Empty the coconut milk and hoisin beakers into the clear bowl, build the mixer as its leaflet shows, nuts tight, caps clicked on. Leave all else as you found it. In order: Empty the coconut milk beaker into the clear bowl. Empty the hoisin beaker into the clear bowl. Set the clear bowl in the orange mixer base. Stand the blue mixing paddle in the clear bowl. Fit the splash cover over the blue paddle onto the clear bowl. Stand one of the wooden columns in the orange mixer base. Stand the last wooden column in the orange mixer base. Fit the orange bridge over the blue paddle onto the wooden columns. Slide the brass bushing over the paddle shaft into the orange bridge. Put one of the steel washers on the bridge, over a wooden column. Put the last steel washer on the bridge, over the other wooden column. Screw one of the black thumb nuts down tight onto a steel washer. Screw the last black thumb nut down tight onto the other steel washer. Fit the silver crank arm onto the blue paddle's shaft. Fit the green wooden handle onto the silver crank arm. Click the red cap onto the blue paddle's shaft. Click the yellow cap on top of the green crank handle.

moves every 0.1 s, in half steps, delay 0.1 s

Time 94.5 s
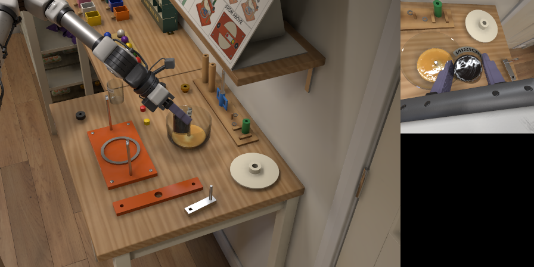C542 R493724510570571488530455416050e378656563

R501504497468480511500
R503506496468480511500
R503506496468480511500
R501506497469482513500
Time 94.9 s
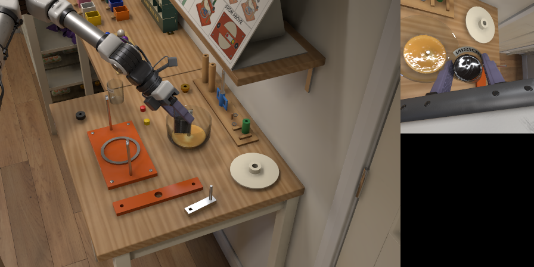C542 R493725510566573481546441434050e378659564

R502506499469482513500
R502506499467484514500
R502506499466484512500
R503502501467484514500
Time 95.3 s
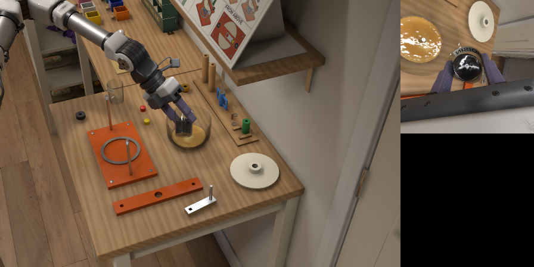C542 R494726509561574471560433456050e378664565

R503500501467486514500
R502498499465488515500
R501498502464488513500
R501498502464488513500
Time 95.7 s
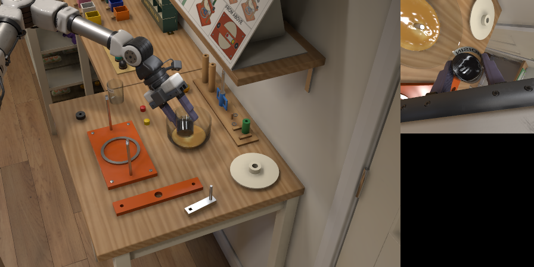C542 R494726509556572459571433480050e378671567

R501500502465490515500
R502500504465492515500
R502498504464492513500
R501498506464492513500
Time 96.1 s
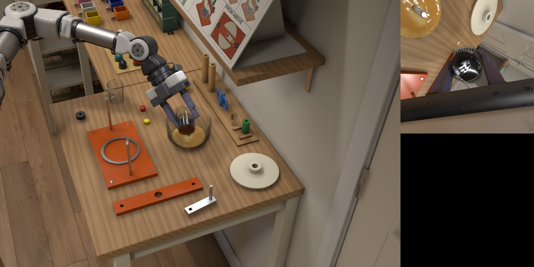C542 R494726510552566445579439502050e377682568

R501498506464494513500
R501496506462496514500
R500492509461496512500
R499490512463498511500
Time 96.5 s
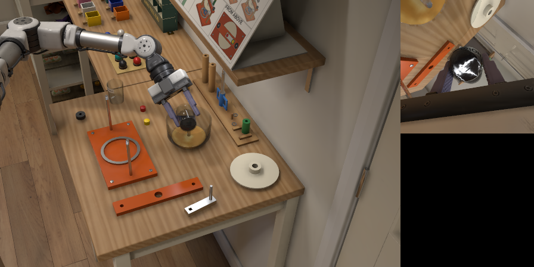C542 R495725511548554431584450520050e377693567

R499488512463500511500
R499486512461500510500
R497484512461500510500
R497482512462502510500
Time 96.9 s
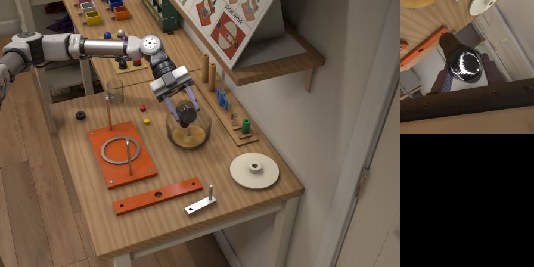C542 R494722514545537419588465533050e378703565

R497478512461504508500
R497476512461506506500
R497472512460506504500
R497470512462506503500
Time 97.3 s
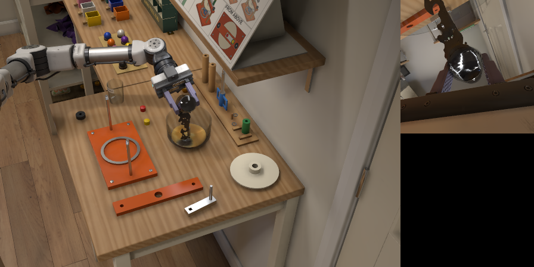C542 R494718517541516410591481537050e380712562

R497468512462506503500
R496466511461508501500e518526487
R495464509462510501500e520526486
R495466509466510499500e517526485
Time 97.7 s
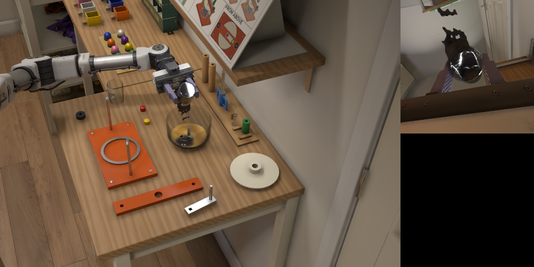C542 R493711519535491407593493536050e383719559

R497472508472508498500
R500480504479504499500
R499486503487502500500
hold
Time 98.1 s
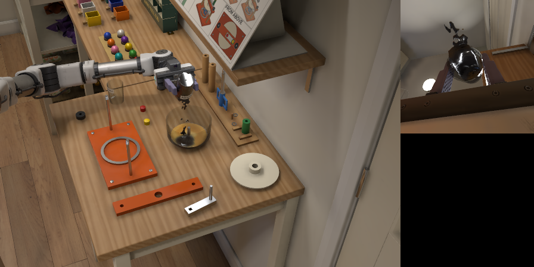C542 R493705521531474409595499532050e386724556

hold
R500500500
hold
hold
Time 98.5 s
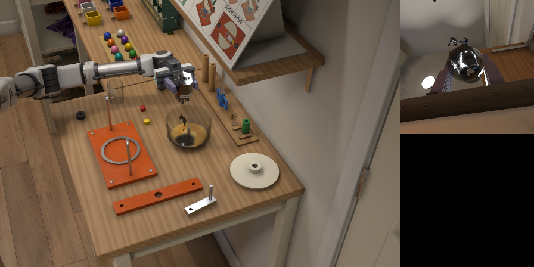C542 R492705521531472409595500532050e386724556

hold
hold
hold
hold
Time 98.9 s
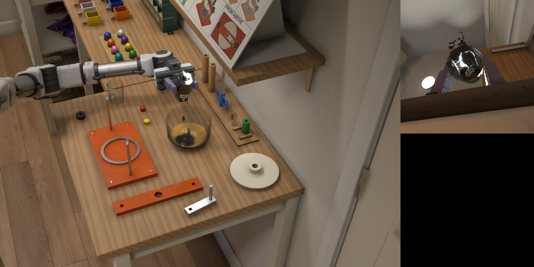C542 R492705521531473409595500532050e386724556

hold
hold
hold
hold
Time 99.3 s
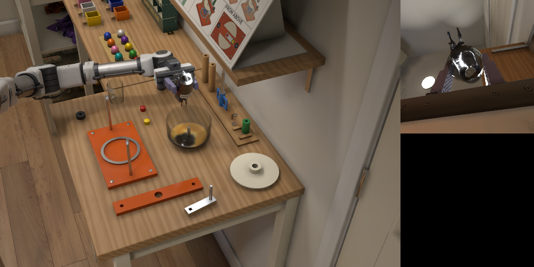C542 R492705521531473409595500532050e386724556

hold
hold
hold
hold
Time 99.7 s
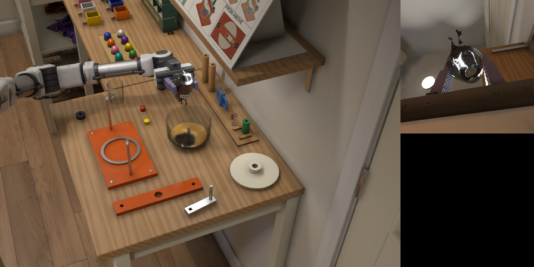C542 R492705521531473409595500532050e386724556

hold
hold
hold
hold
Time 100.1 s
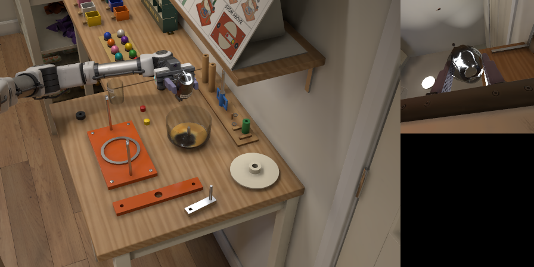C542 R492705521531473409595500532050e386724556

hold
hold
hold
hold
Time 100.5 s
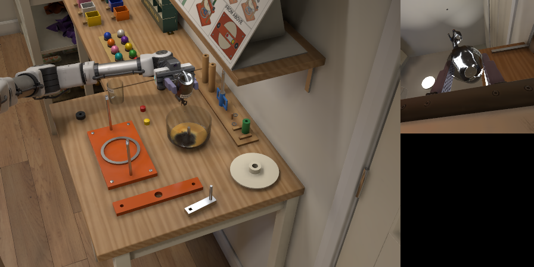C542 R492705521531473409595500532050e386724556

hold
hold
hold
hold
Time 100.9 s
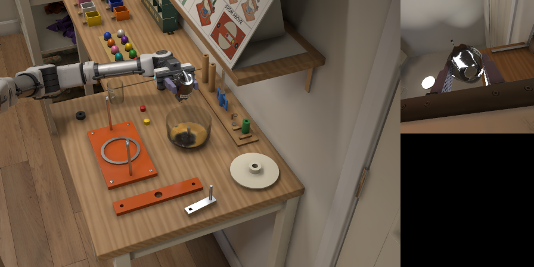C542 R492705521531473409595500532050e386724556

hold
hold
hold
hold
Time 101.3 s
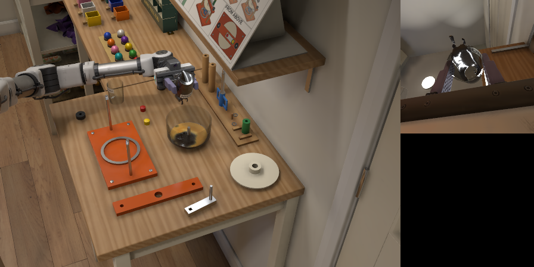C542 R492705521531473409595500532050e386724556

hold
hold
hold
hold
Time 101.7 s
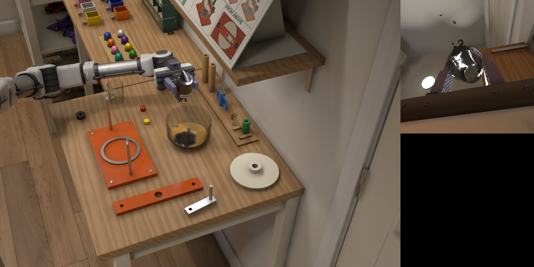C542 R492705521531473409595500532050e386724556

hold
hold
hold
hold
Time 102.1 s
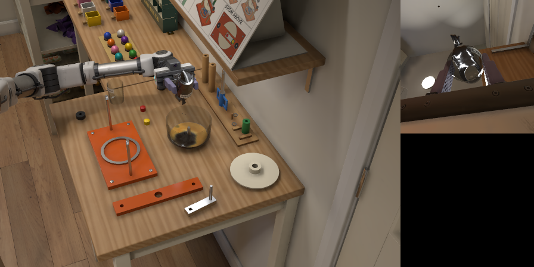C542 R492705521531473409595500532050e386724556

hold
hold
hold
hold
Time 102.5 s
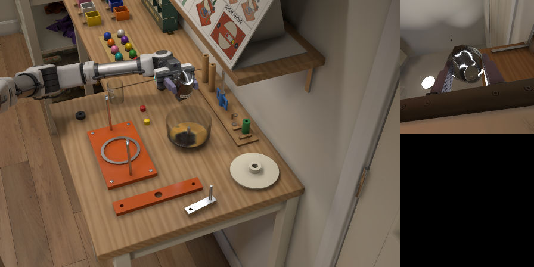C542 R492705521531473409595500532050e386724556

hold
hold
hold
hold
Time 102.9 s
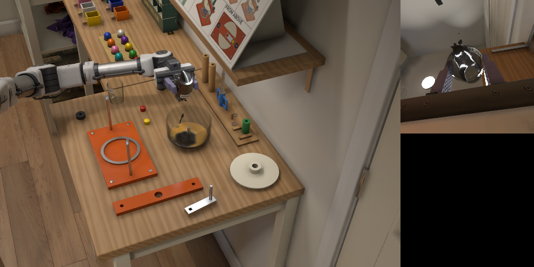C542 R492705521531473409595500532050e386724556

hold
hold
hold
hold
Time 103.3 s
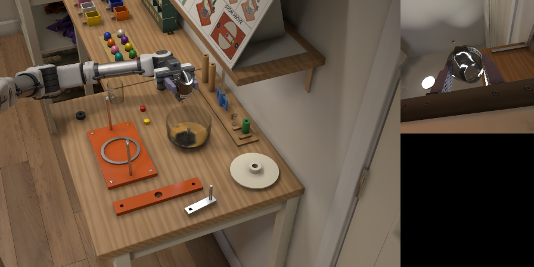C542 R492705521531473409595500532050e386724556

hold
hold
hold
hold
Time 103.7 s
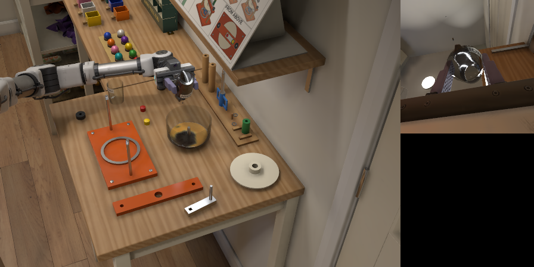C542 R492705521531473409595500532050e386724556

hold
hold
hold
hold
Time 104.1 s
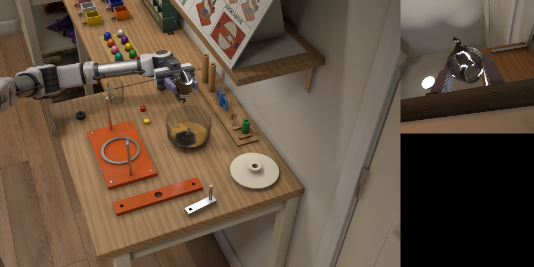C542 R492705521531473409595500532050e386724556

hold
hold
hold
hold
